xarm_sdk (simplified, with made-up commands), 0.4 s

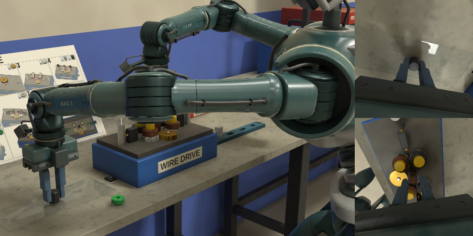R 445 8 135, 0 0 -100, 90 -44 0, 27. L 576 304 23, -1 1 -100, -44 -90 0, 23. Base. Camera -4 1191 514, 30 -91 -29, -95 -31 0
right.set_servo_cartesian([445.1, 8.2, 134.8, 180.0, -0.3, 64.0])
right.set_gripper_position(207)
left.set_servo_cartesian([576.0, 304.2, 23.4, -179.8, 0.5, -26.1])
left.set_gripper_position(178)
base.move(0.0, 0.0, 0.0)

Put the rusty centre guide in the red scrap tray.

right.set_servo_cartesian([444.8, 8.3, 112.1, 180.0, -0.3, 64.0])
left.set_servo_cartesian([576.0, 304.2, 23.4, -179.8, 0.6, -26.1])
left.set_gripper_position(73)
